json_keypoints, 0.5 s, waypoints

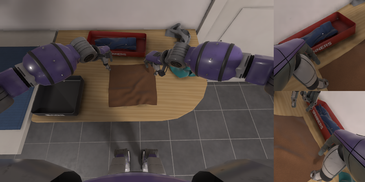R 465 -72 63, 0 0 -100, 76 65 0, 28, tips 15 17 124, 15 76 125, 6 43 74, -10 40 66. L 497 138 67, -10 -16 -98, -99 7 9, 27, tips 15 -18 125, 15 -76 125, 6 -43 74, -10 -40 66. Base. Head 0 66. Camera 89 0 639, 41 0 -91, 0 -100 0
{"right": {"points": [465.4, -73.0, 182.6, 446.8, -88.0, 62.6, 483.1, -57.0, 62.6], "thumb": [14.8, 17.1, 124.3], "index": [14.9, 76.1, 125.4], "middle": [6.5, 43.5, 74.1], "ring": [-10.2, 40.3, 66.0]}, "left": {"points": [509.4, 157.2, 184.4, 474.4, 139.2, 68.7, 520.6, 136.0, 64.6], "thumb": [15.2, -18.0, 124.6], "index": [14.8, -75.7, 125.2], "middle": [6.5, -43.4, 73.9], "ring": [-9.9, -40.4, 65.9]}, "base": [0.0, 0.0, 0.000], "head": [-0.001, 1.153]}

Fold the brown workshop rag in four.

{"right": {"points": [425.9, -91.9, 170.1, 398.8, -76.5, 51.8, 445.9, -70.6, 51.3], "thumb": [14.6, 17.1, 123.8], "index": [14.8, 75.9, 125.4], "middle": [6.5, 43.5, 74.2], "ring": [-10.2, 40.3, 66.1]}, "left": {"points": [436.6, 142.6, 182.2, 413.9, 121.5, 63.9, 460.2, 122.4, 64.0], "thumb": [15.3, -18.1, 124.6], "index": [14.6, -76.0, 125.3], "middle": [6.4, -43.6, 73.8], "ring": [-9.9, -40.1, 65.8]}, "base": [0.0, 0.1, 0.000], "head": [-0.001, 1.150]}
